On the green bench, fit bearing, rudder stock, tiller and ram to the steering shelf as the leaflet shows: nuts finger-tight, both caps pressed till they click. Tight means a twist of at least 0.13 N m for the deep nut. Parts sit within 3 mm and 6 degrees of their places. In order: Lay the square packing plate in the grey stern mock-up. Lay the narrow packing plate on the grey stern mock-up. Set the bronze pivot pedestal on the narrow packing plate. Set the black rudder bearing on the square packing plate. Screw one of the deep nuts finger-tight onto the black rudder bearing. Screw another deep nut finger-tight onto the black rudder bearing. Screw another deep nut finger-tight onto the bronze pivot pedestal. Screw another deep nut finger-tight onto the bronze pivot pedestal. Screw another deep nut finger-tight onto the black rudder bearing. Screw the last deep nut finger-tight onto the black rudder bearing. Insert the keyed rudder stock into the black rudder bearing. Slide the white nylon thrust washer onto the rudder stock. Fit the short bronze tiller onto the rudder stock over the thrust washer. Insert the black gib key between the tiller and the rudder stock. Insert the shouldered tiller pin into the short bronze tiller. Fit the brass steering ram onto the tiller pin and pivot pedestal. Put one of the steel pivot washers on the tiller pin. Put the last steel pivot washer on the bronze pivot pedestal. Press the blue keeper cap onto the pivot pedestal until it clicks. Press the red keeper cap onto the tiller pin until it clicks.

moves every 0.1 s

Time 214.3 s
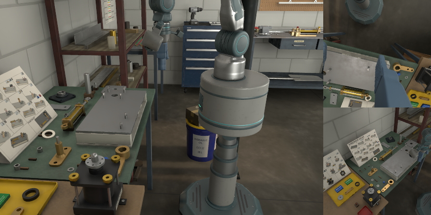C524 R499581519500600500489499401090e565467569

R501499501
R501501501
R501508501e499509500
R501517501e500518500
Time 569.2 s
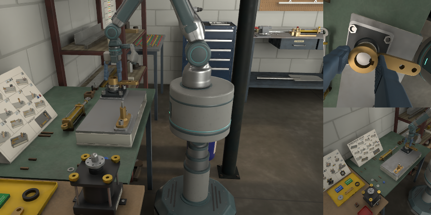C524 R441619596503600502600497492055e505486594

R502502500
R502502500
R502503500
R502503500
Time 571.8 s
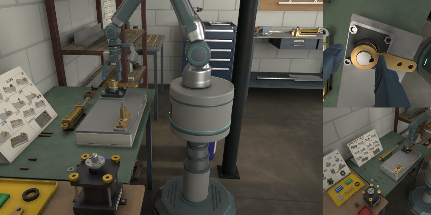C524 R440616597503600502600497492066e507485594

R476484530499500500460
R468492539499500500460
R466494542500500501460
R467494542
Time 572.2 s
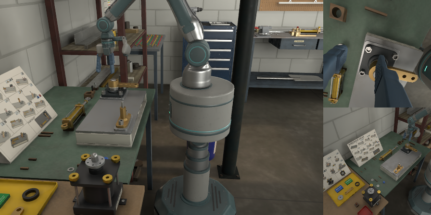C524 R427611612503600500600497492050e500488600

R466496541501501501469
R466500541500501501500
R466505541500500502500
R468515539
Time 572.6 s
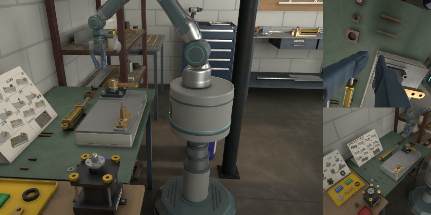C524 R412612630502600500600498492019e489496609

R471524535
R474533531
R477539527
R479541526500500502500
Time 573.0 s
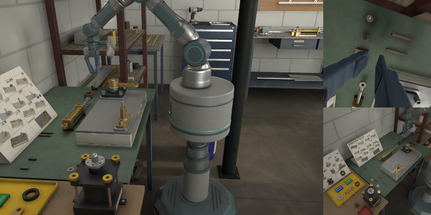C524 R401623643502600500600498492019e476510618

R480539524
R484531519
R489522512
R495510506
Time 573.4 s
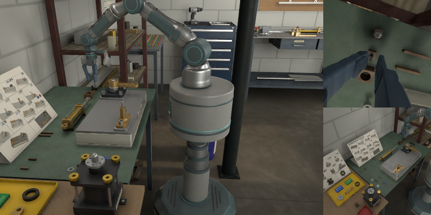C524 R393639653501600499600499492019e467523624

R499502501
hold
hold
hold
hold
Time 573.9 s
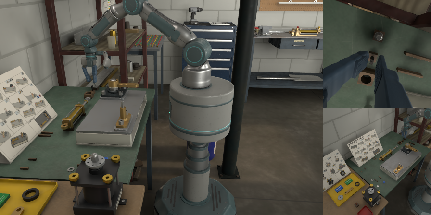C524 R392640654500600500600500492019e467523624

R501499498
R500499498
hold
hold
hold
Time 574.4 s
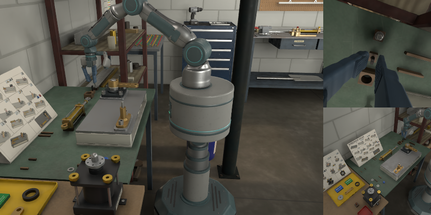C524 R392640653500600500600500492019e467524624

R501504498
R500510498
R499510499
R500507499
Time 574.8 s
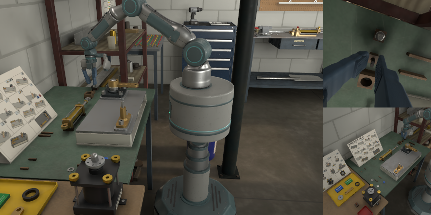C524 R392644653500600500600500492019e465526625

R501508499
R502510499
R501508499
R501505499
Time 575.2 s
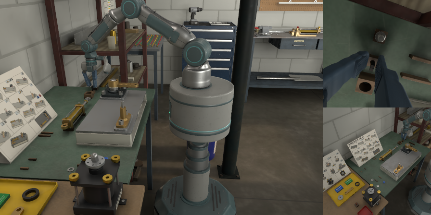C524 R392648653500600500600500492019e464528625

R501504499
R501504499
hold
hold
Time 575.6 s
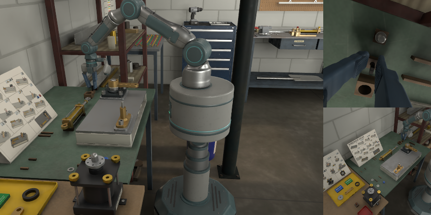C524 R392650653500600500600500492019e463529625

R501498499501500500481
hold
hold
R501499499
hold
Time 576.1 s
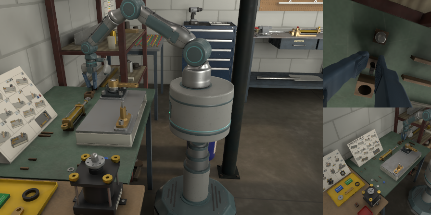C524 R392650653500600500600500492019e463529625

hold
hold
hold
hold
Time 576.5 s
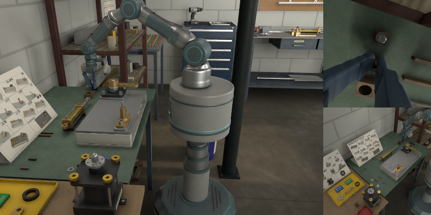C524 R391650653500600500600500492007e463529625

hold
hold
hold
R503484499
R505470496499502500500
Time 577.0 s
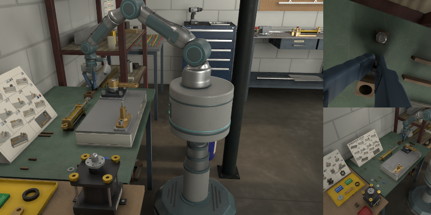C524 R391650653500600500600500491007e464528625

R514466484500512500500
R522471472500523500500
R527473464500530500500
R529474463500532499500
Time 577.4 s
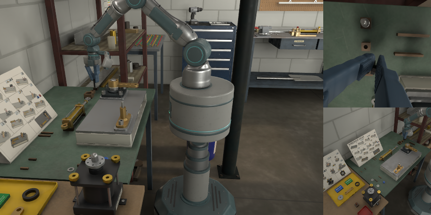C524 R400636643499600500593501462007e473513618

R530474462500532499500
R530474462500533499500
R531474462499533499500
R531474462499532499500
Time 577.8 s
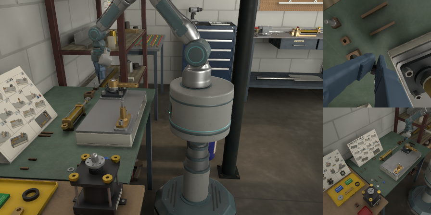C524 R412625627499600501563501423007e484499608

R530473462500532500500
R530473462500533500500
R530474463499532499500
R528476465499530499500
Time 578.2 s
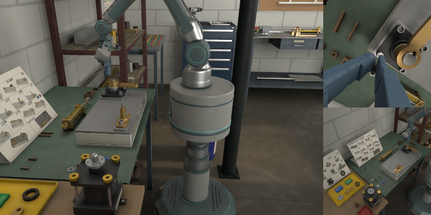C524 R425614611499600501519501402007e499489600

R523480472500525499500
R517486480500518500500
R508492490499509500500
R503497497
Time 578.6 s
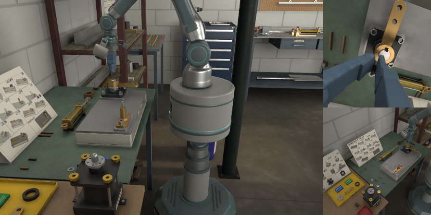C524 R433608601500600501492501400007e508485596

hold
hold
hold
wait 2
R501498501
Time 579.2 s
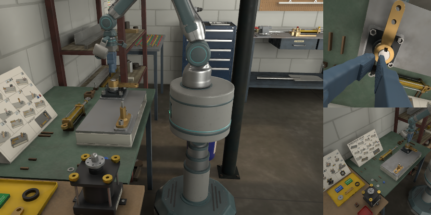C524 R433608601500600500492500400007e508485596

hold
hold
hold
R510500493
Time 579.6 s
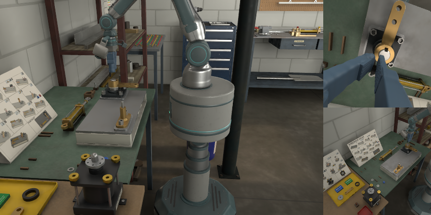C524 R433608602500600500492500400007e508485596

R520500486
R523500484
R519501486
R511501493
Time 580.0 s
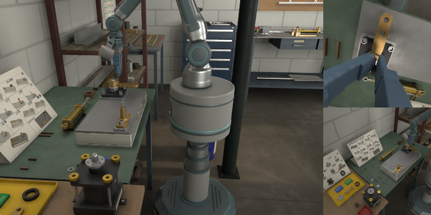C524 R441609596499600500492500400007e514483594

R504500498
hold
hold
hold
R501500500
